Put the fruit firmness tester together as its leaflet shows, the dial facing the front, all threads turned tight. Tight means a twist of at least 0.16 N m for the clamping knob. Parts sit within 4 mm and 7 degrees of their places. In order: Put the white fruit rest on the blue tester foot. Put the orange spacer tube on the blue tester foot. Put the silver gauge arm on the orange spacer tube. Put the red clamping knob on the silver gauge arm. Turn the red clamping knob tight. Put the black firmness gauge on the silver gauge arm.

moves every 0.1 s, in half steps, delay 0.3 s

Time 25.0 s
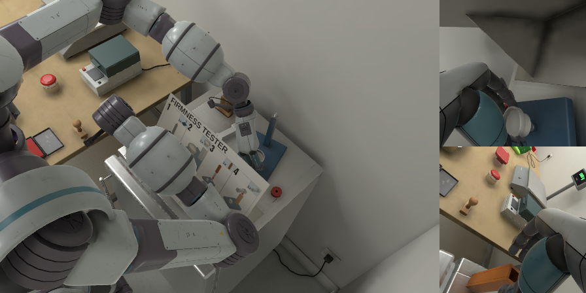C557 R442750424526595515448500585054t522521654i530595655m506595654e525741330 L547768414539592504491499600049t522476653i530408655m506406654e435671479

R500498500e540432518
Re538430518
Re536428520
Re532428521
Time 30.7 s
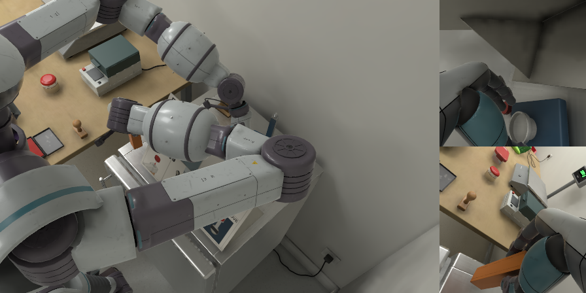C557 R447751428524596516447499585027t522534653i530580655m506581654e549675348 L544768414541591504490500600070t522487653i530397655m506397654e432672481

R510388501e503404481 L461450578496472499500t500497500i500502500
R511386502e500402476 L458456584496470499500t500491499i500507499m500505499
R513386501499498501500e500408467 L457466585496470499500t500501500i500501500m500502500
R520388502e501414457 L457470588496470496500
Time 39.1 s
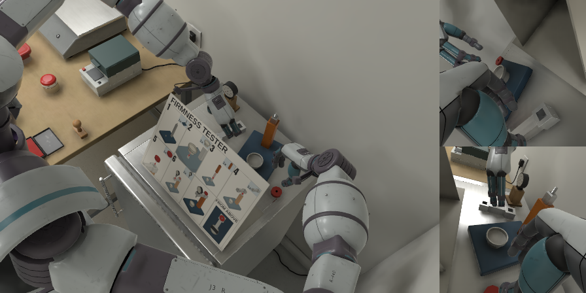C557 R569764392482598498476498597046t521524653i530591655m506591654e554678268 L524772445524596516444500583044t522474654i530410655m506410655e414654490

R494524500
hold
hold
hold
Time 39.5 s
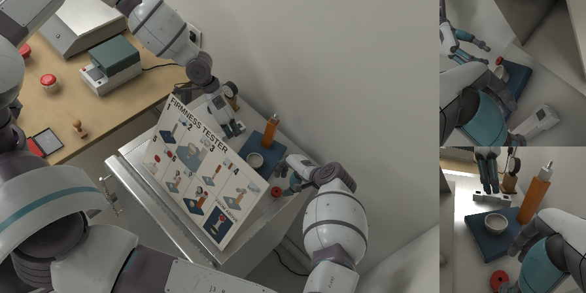C557 R571773389477597496485500599046t521524653i530591655m506591654e554681267 L524772445524596516444500583044t522474654i530410655m506410655e414654490

L503512503t500498500i500502500m500502500
L507524504t500495499
L507534504500502500500t500492498i500504499m500502499
L507536507t499500500i500501500m500501500
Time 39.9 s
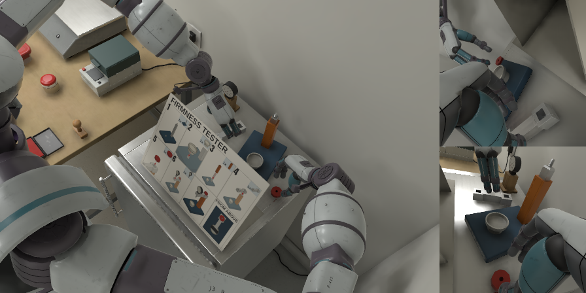C557 R571773389478597496485500599046t521524653i530591655m506591654e554681267 L524772445524596516444500583044t522474654i530410655m506410655e414654490

L507534507
L507530504t500502501i500500501m500501501e507526495
L506526503t500496500i500504500m500505500e507520495
L506520503t500492500i500508500m500508500e506518497
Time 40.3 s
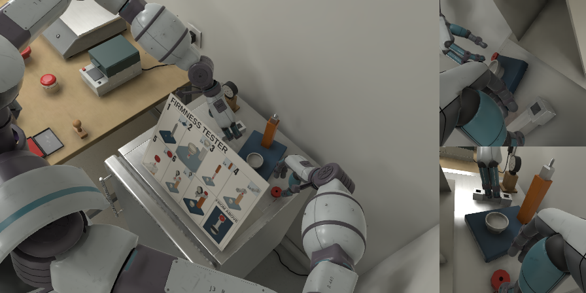C557 R571773389478597496485500599046t521524653i530591655m506591654e554681267 L525779447523596515445500583037t521470653i530413654m506412654e414660490

L501516501t500490500i500510500m500510500e503514500
Lt500489500i500511500m500510500e500504500
L500504503t500497500i500506500m500506500
Lt500503499m500501499
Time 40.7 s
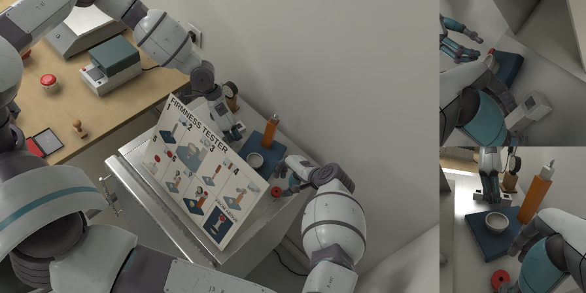C557 R571773389478597496485500599046t521524653i530591655m506591654e553681267 L526784447524596515445500583027t521466653i530418655m506418655e416665489

Lt501491497i500507498m500504498
Lt502480494i500511496m500506497
Lt503473492i500515494m500508497
Lt502475492i500515494
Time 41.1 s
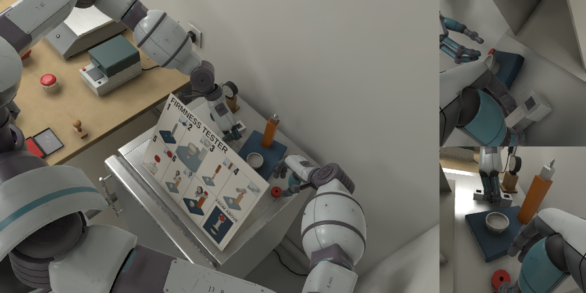C557 R571773389478597496485500599046t521524653i530591655m506591654e553681267 L527784447524596515445501583020t521464653i529423655m506424655e415666489

L499500501m500508497
L499486501t502477493i500516495
L501468501
L503440503500498500500t502479494i499514496e496450502
L500422500500496500500t502477492i499516494m501509496e493432502
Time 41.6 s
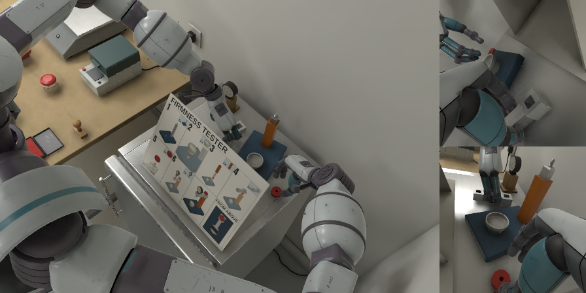C557 R571773389478597496485500599046t521524653i530591655m506591654e553681267 L527784447524596515444501583016t522460653i530424654m506424655e415666490

L499408501500494500500e490416499
L499402504500490500500e491410495
L504394504500488500500e494400489
L510396498499486501500e501398482
